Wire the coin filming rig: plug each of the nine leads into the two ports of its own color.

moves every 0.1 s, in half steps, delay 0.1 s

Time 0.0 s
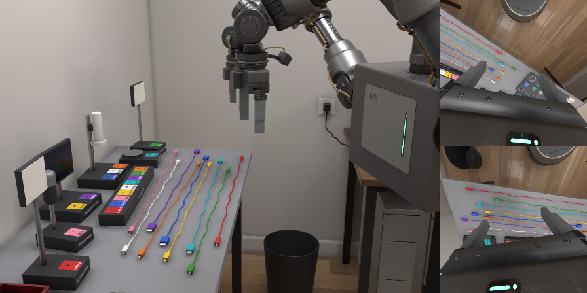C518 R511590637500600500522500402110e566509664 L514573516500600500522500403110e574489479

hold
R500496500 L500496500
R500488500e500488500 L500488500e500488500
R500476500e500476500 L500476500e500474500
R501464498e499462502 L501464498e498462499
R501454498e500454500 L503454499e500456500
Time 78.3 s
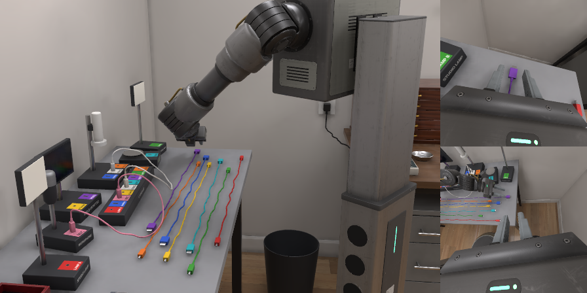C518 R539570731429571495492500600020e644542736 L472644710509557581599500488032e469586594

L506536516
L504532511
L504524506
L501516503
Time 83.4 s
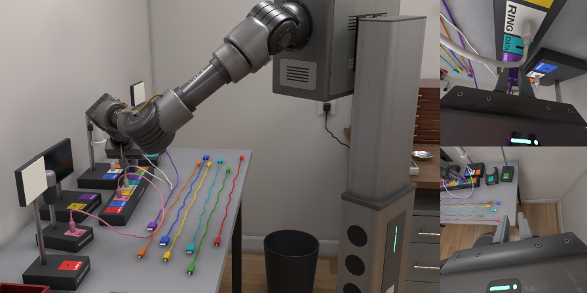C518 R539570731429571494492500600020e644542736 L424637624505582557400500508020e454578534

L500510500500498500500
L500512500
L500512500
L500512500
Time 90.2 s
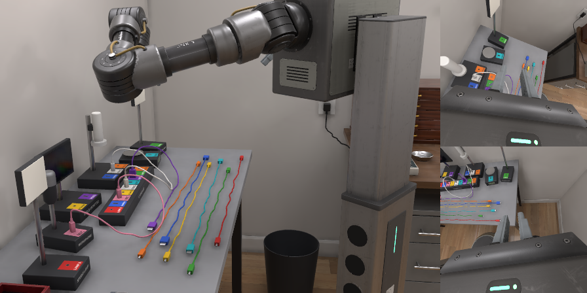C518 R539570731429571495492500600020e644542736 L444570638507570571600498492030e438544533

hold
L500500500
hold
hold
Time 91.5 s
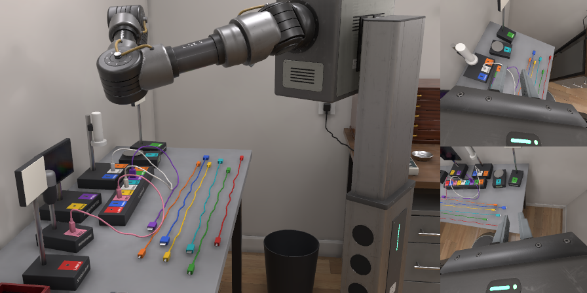C518 R522570724431571486480500598020e626542742 L439570621499570571600500502030e445544517

B500500559
B500500564
B500500569
L501500498 B500500572
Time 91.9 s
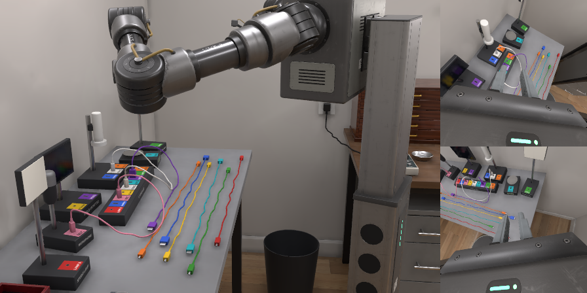C518 R499570711434571474464500593020e599542746 L436570595486570570598500519030e460544493

B500500577
R501498498 B500500581
R499498497 B500500583
B500500584
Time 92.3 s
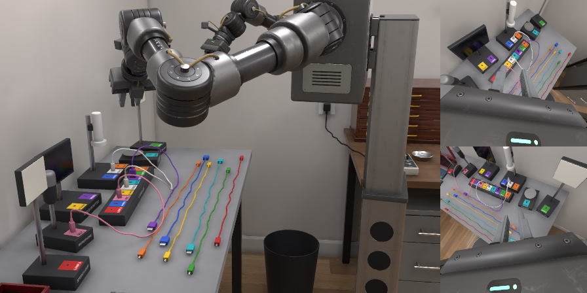C518 R471570685443571458441500581020e553542743 L439570557469570564590500543030e492544461

L501500498 B500500585
L501498498 B500500586
B500500586
B500500586
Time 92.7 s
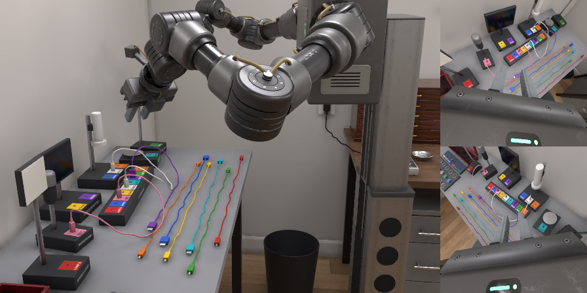C518 R452570657453571447425500566020e524542734 L449570525456570556578500562030e518544445

B500500583
B500500581
B500500580
B500500576
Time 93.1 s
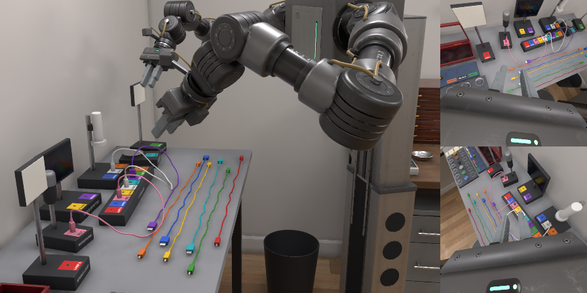C518 R438570616470571436410500543020e483542708 L472570489442570541558500581030e565544431

L501500503 B500500574
B500500569
B500500564
R501500503 B500500559
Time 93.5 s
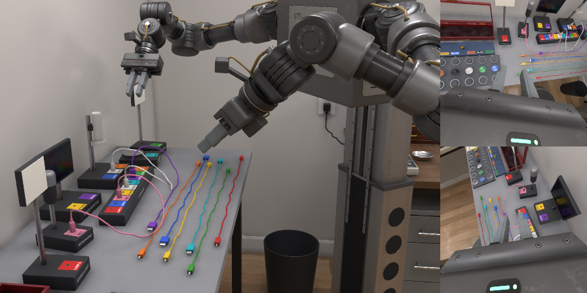C518 R436570588482571432403500525020e465542689 L493570469435570530542500591030e590544429

B500500553
B500500548
R499500502 B500500541
R499500502 L497500501 B500500535
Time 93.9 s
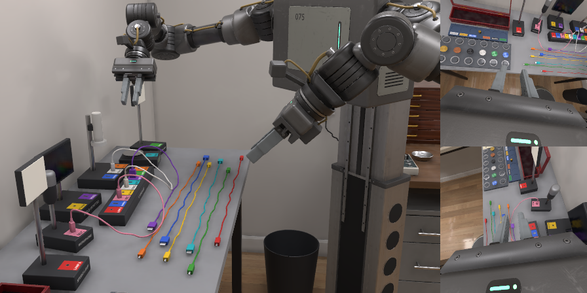C518 R438570561495571429400500507020e448542664 L516570455431570518525500597030e620544433

R498500504 B500500528
B500500521
L499498502 B500500513
L498498504
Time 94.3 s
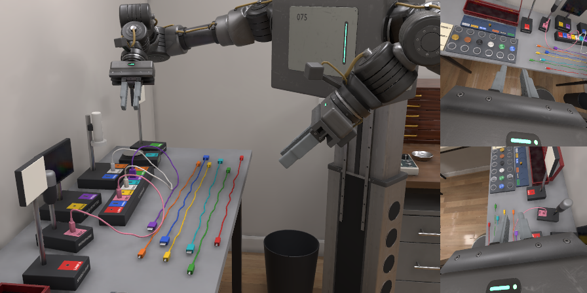C518 R440570551500571429400500500020e444542656 L525570450430570513518500598030e629544435

R499500502
hold
R499500502
hold
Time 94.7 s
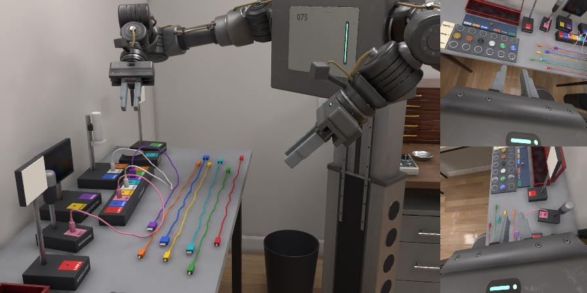C518 R440570550501571429400500499020e443542655 L526570450430570512517500599030e630544436

hold
R506522505498502499520
R510548511497502501500
R516584518495504502500
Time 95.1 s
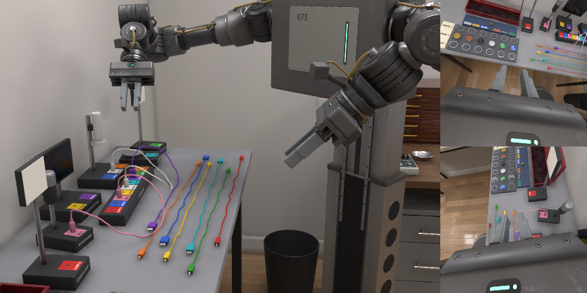C518 R441573550500570429400500500020e445544658 L526570449430570512517500599030e630544436

R520608523491506500500
R524626525489508499500
R520628523488510501500
R517628519488510503500
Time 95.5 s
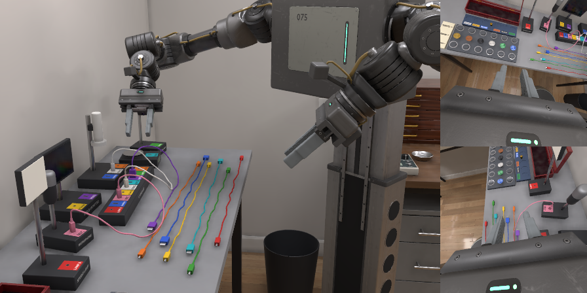C518 R445594555497566425400500504040e453555669 L526570450430570512517500599030e630544436

R515628516487510500500
R513630510487510500500
R509630509488508501500
R506620505493506501500
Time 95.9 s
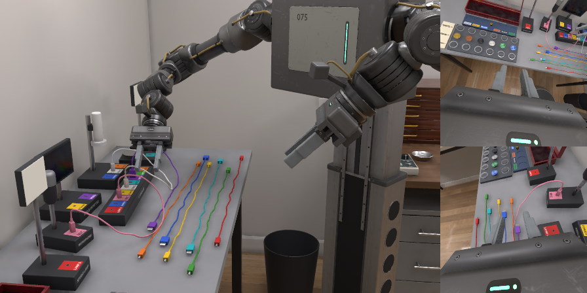C518 R447617557492560421400500510040e461565674 L526570450430570512517500599030e630544436

R505606503
R503576499497502501500
R501552498
R501526498
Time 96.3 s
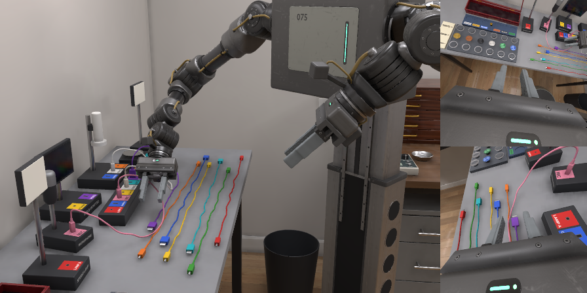C518 R448638558490557419401500512040e468576672 L526570450430570512517500599030e630544436

hold
hold
hold
hold
hold
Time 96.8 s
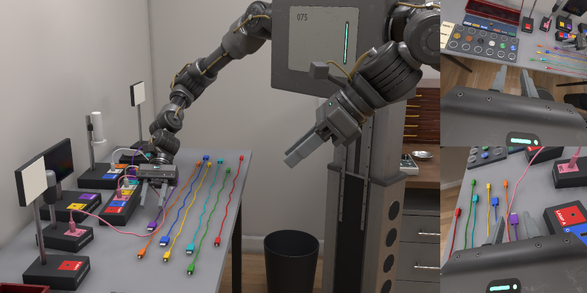C518 R449641558490557419401500513040e469578671 L526570450430570512517500599030e630544436

R498498499
hold
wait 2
R501508494500502500489
R502516487
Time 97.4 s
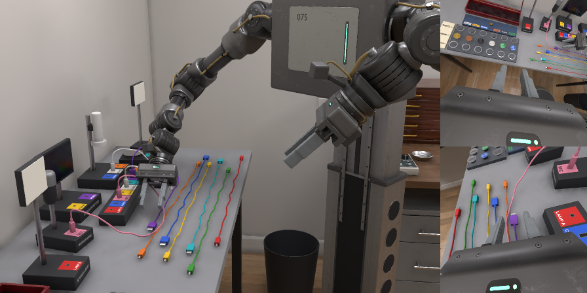C518 R448642557489557419401500513040e469579671 L526570450430570512517500599030e630544436

R504528482502504501500
R501532480502504501500
R501534483
R499530488
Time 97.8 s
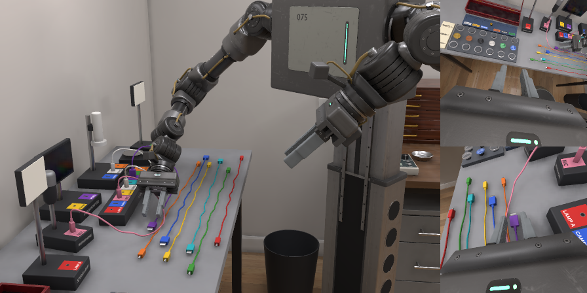C518 R449648554488558419401500515029e471584667 L526570450430570512517500599030e630544436

R500524496
R499518497
hold
hold
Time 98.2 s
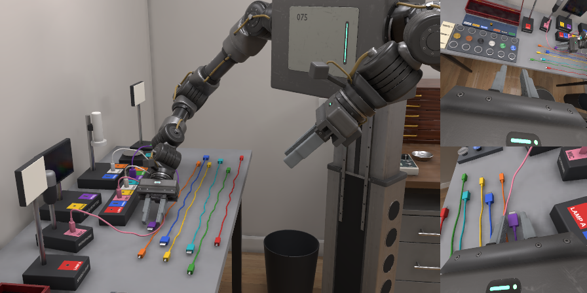C518 R449651553488558419401500515029e472586665 L526570450430570512517500599030e630544436

hold
R500500500500500500471
hold
hold
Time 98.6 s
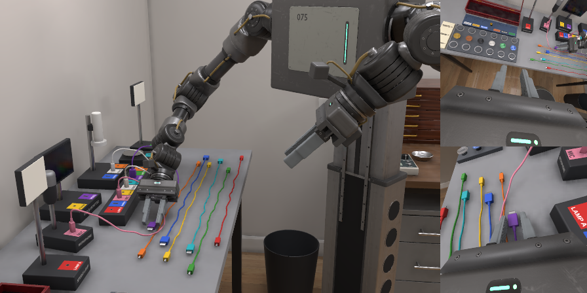C518 R449652553487558419401500515021e472586665 L526570450430570512517500599030e630544436

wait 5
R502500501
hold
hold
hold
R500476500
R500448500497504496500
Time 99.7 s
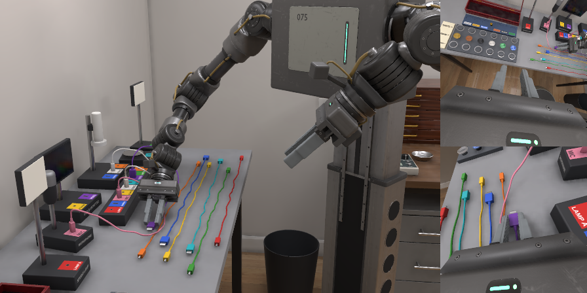C518 R449651553488558419401500515020e472585665 L526570450430570512517500599030e630544436

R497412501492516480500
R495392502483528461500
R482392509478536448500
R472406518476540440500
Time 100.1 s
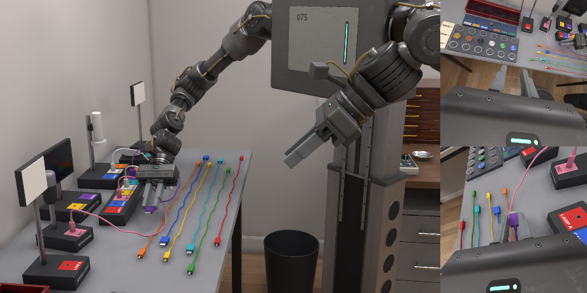C518 R448637553486555418404513525020e470580670 L526570450430570512517500599030e630544436

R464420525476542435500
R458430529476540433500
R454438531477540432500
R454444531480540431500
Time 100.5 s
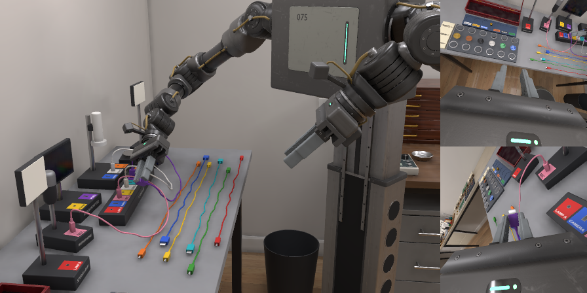C518 R442620558485548413429556543020e468572677 L526570450430570512517500599030e630544436

R453450533483540430500
R451456534485538429500
R447462537486538427500
R446466539491540427500
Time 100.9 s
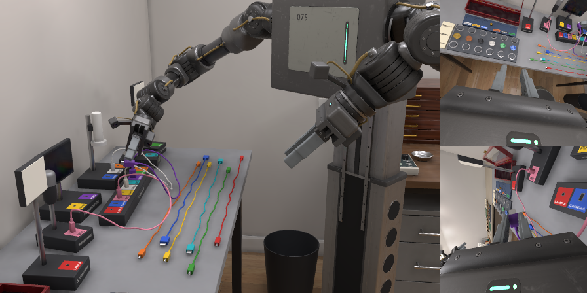C518 R432609564483544412477585547020e467564682 L526570450430570512517500599030e630544436

R444474542495542427500
R444480544500542427500
R443492546502544426500
R440500547506546427500
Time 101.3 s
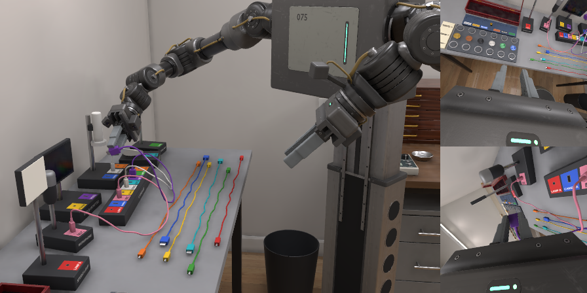C518 R420603573482551416541582541020e464556685 L526570450430570512517500599030e630544436

R442516548509548429500
R439526549511550430500
R444544544514554434500
R448560539517556437500
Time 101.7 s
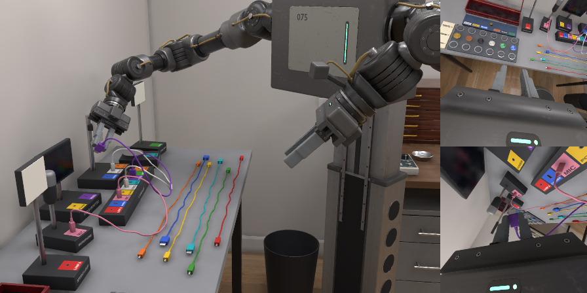C518 R409606582483562423580554526020e461555682 L526570450430570512517500599030e630544436

R459580531519558441500
R466594524520558445500
R473602514515548459500
R479596508512532475500
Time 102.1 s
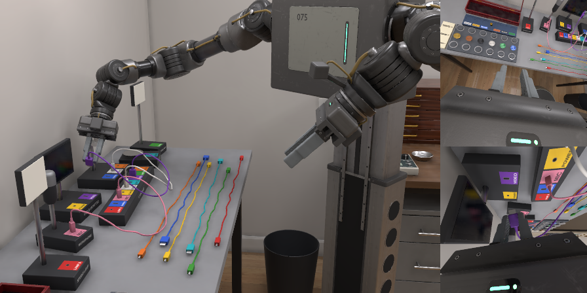C518 R400621589485577438599513493020e457560671 L526570450430570512517500599030e630544436

R487578505
R492552503
R496526503
R499510502
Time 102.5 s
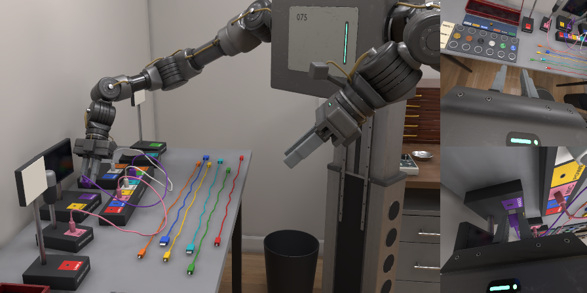C518 R397637590486582444598503480020e456567663 L526570450430570512517500599030e630544436

R502500501500502500500
hold
R500498500
hold
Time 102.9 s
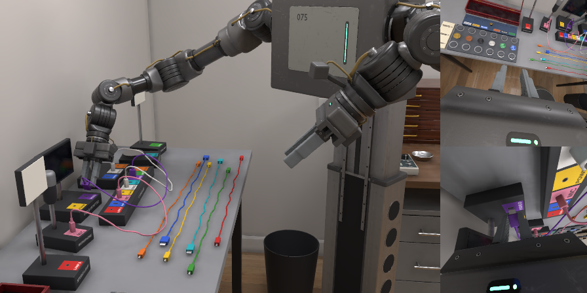C518 R397638590486582445598503479020e456568663 L526570450430570512517500599030e630544436

R498502499
R496506500500498500500
R493508501
R494510499
R498510499
